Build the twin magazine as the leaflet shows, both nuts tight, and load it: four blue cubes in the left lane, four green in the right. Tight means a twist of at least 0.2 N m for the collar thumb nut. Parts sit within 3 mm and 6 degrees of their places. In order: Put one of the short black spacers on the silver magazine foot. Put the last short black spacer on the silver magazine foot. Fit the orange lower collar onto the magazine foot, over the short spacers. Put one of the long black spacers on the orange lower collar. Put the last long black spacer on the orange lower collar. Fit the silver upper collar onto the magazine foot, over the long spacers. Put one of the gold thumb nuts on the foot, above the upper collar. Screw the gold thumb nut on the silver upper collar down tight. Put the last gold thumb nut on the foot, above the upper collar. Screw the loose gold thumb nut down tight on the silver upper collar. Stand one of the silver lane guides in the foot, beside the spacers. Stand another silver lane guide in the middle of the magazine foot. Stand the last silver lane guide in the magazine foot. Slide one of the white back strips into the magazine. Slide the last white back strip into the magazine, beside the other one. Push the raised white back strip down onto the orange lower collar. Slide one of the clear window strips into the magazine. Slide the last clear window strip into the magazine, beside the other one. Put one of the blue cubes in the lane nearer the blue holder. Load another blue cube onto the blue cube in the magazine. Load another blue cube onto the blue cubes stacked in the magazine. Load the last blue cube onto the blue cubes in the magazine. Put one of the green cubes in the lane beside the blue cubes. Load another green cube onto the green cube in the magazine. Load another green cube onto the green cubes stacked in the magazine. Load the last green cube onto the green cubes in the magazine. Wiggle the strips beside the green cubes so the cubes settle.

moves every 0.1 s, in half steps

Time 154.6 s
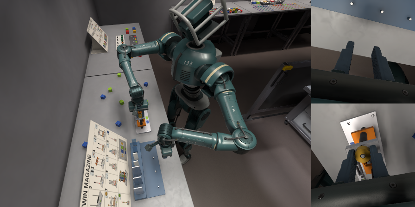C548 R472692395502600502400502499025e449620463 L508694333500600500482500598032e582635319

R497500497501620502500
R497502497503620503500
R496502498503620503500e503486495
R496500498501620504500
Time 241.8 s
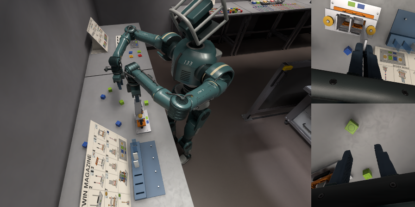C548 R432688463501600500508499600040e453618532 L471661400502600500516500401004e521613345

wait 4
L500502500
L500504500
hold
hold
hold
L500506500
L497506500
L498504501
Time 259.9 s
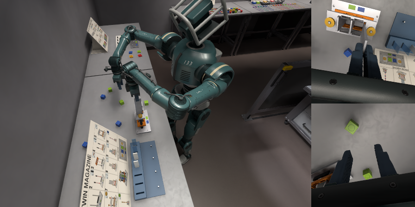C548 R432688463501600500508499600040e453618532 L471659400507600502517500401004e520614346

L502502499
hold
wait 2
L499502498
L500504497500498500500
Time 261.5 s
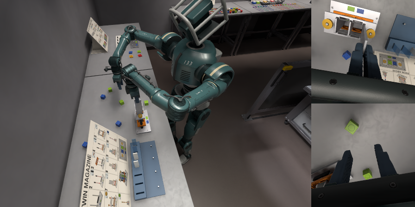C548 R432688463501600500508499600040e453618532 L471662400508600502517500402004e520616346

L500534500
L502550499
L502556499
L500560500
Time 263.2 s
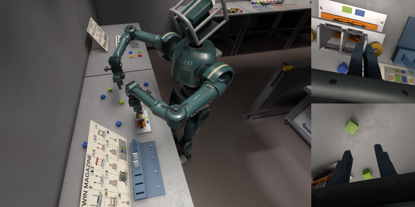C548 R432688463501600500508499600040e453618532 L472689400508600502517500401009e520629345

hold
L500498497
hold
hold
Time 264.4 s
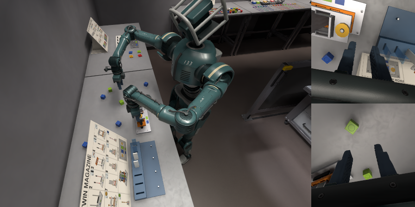C548 R432688463501600500508499600040e453618532 L471682380507600502518501402026e529625336

L498514385
L500516383500500503500
L499516382
L500516383500502503500
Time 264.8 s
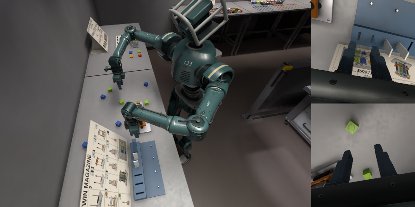C548 R432688463501600500508499600040e453618532 L471685355505600502518502402026e539627329

L500516386e527502486
L499516389500500503500e520498489
L498518398
L500522425
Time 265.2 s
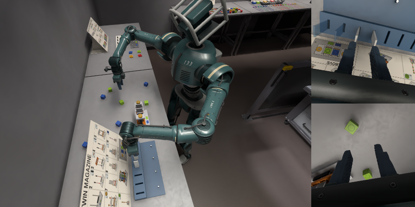C548 R432689463501600501508499600040e453618532 L471689331503600503517502401026e544628326

L499520454498500501500
L499514480
L499504496498500501500
L500500500
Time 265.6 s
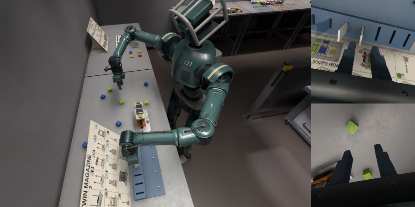C548 R432688463501600500508499600040e453618532 L470692325503600503517502401026e544629326

hold
L500502500
L497514503
L495526504497500500500
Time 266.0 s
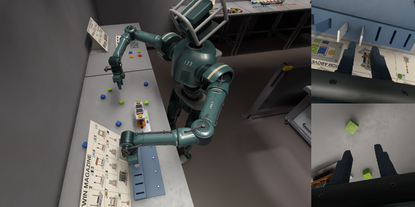C548 R432688463501600500508499600040e453618532 L470694325503600502517502401026e544630326

L497538503
L498544501
L500540500
L500530500
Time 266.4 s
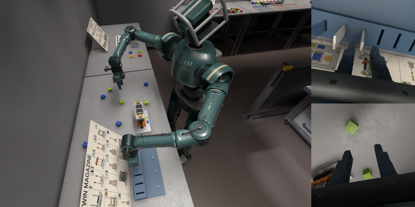C548 R432688463501600500508499600040e453618532 L470702325503600501517501401026e542634328

L500518500
hold
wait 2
L500500500500498500474
hold
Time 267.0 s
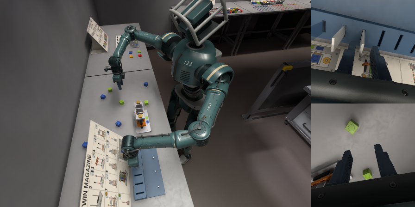C548 R432688463501600500508499600040e453618532 L470703325503600501518501402026e542635328

hold
hold
hold
hold
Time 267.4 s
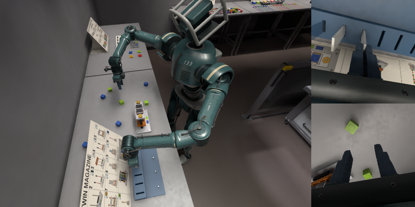C548 R432688463501600500508499600040e453618532 L470703325503600501518501402003e542635328

hold
hold
L500480500
L500456500
L501430502500502500500
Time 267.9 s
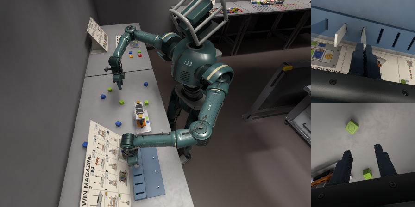C548 R432688463501600500508499600040e453618532 L470697326502600501518501402003e543633327

L501416504e508456494
L499408511500506500500
L497408521500510500500
L496412537500518500500
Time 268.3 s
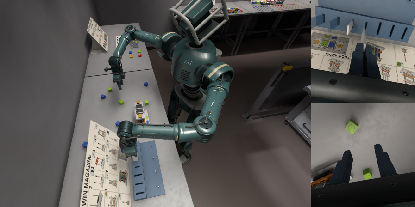C548 R432688463501600501508499600040e452618532 L470678329502600501512500401003e544624326

L496416552500526500500
L495428572500538500500
L493440589500546500500e480466514
L493460602500552500500
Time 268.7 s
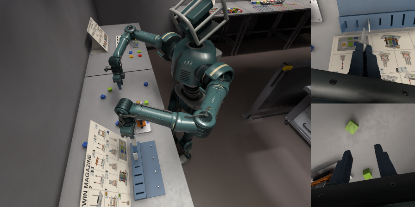C548 R432688463501600501508499600040e453618532 L469663345501600499482500402003e541617328

L493476614502558499500
L493488620502562499500
L491496621501562502500
L491500621501562502500e452494537
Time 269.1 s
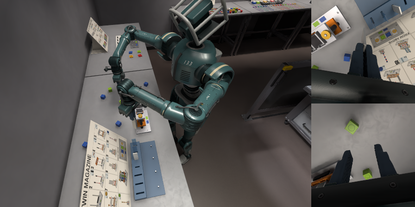C548 R432688463501600500508499600040e453618532 L467661371501600499440500420003e533616334

L491502621503562500500e446496545
L491500621503562500500e445496550
L492500623501564502500
L494502619501562502500
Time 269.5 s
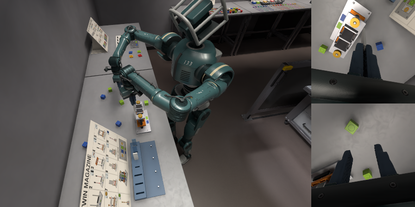C548 R432688463501600501508499600040e453618532 L466661397501600499410500456003e521615344

L495506610500556500500
L495512582500542500500
L495516551501526502500
L498512523503512500500
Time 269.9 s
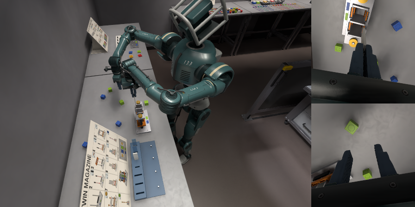C548 R432688463501600500508499600040e453618532 L465664413500600499402500483003e513616355

hold
hold
hold
L500502500
L500506500
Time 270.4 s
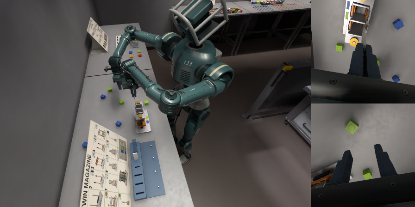C548 R432688463501600500508499600040e453618532 L465664413501600500401501483003e512617356

L499510498
L499510498
L499510498
L500510500
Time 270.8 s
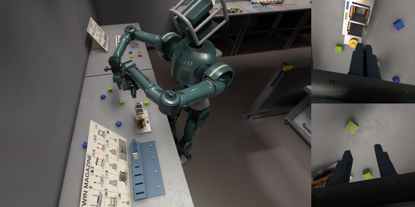C548 R432688463501600500508499600040e453618532 L465666413501600500401501483003e512618355

L500512500
L499512498
L499512498
L500510500
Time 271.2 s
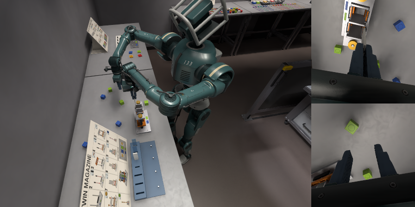C548 R432688463501600500508499600040e453618532 L464669413501600500401501483003e512619355

L500510500
L500510500
L500510500
L500510500e500498500
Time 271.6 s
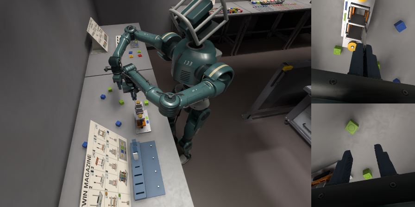C548 R432688463501600500508499600040e453618532 L464671413501600500401501483003e512620355

L500508500
hold
hold
hold
L500522500
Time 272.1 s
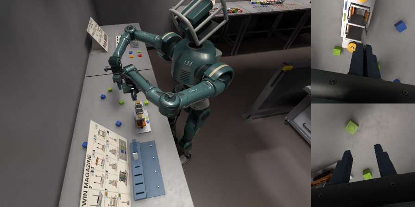C548 R432688463501600500508499600040e453618532 L464672413501600500401501483003e512620355

L500544500
L500560500
L500564500500500503500
L500562500
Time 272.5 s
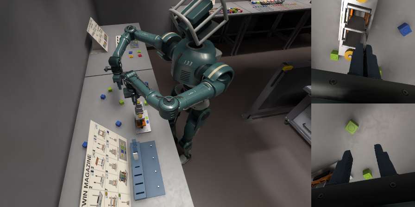C548 R432688463501600500508499600040e453618532 L464683413500600500401500483003e512627355

L500554497
L500538497
L500522497
L500510500
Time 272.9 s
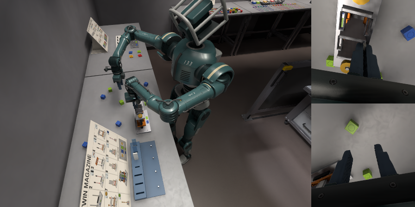C548 R432688463501600500508499600040e453618532 L464691413499600500401499483003e513631355

hold
hold
L500508500504500499500
L500506500506500501500
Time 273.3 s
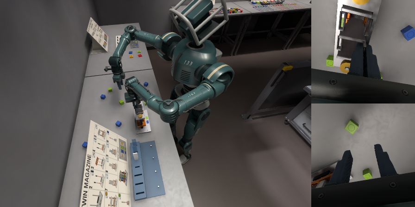C548 R432688463501600500508499600040e453618532 L464691413499600501402499483003e513631355

L500506500501500502500
L501506502495500504500
L501506502492500499500e492490512
L501506502492500494500
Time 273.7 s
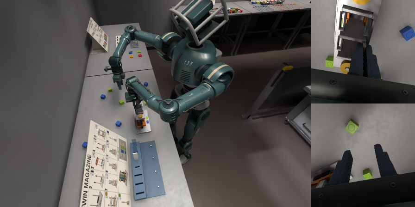C548 R432688463501600500508499600040e453618532 L464691413499600498402499483003e512630355

L500506500498500491500
L500506500505500493500
L500506500504500499500
L501506502503500503500
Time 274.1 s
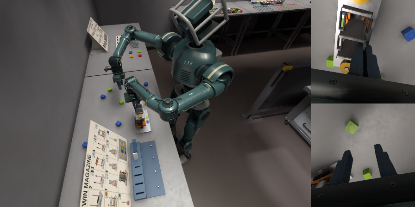C548 R432688463501600500508499600040e453618532 L464691413501600499402500483003e512630356

hold
hold
hold
L500506500506500501500
L500506500510500502500
